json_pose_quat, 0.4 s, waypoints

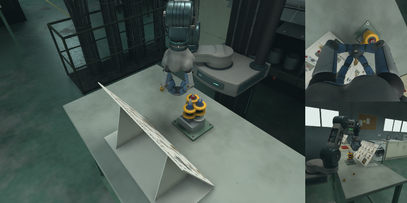R 487 151 1049, 0 0 -100, -1 100 0, 32, tips 0 -26 155, 26 0 155, 0 25 155, -25 0 155. Base. Camera 894 598 1503, -41 -64 -65, -80 59 -6
{"arm": {"position": [0.487, 0.151, 1.049], "rotation": [0.002, -0.003, 1.000, -0.002], "gripper": 0.032, "thumb": [0.000, -0.026, 0.155], "index": [0.026, 0.000, 0.155], "middle": [0.000, 0.025, 0.155], "ring": [-0.025, 0.000, 0.155]}, "base": [0.000, 0.000, 0.000]}

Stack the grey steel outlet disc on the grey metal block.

{"arm": {"position": [0.464, 0.197, 1.039], "rotation": [0.001, -0.004, 1.000, -0.001], "gripper": 0.017, "thumb": [0.000, -0.014, 0.149], "index": [0.004, 0.000, 0.144], "middle": [0.000, 0.002, 0.144], "ring": [-0.003, 0.000, 0.144]}}
